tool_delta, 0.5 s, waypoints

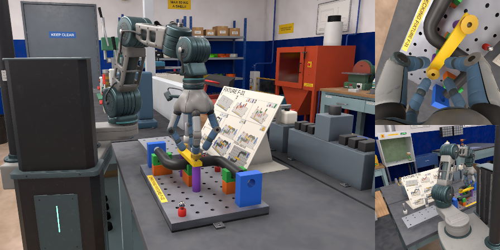R 17 246 842, 0 100 -2, 99 0 10, 46, tips 0 -33 157, 32 0 157, 0 32 157, -33 0 157. Base. Camera 401, 0 22 98, 100 1 0

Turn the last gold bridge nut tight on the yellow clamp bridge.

R491502501499502398497t500502501i500500501m500500501r501500501 B500500500
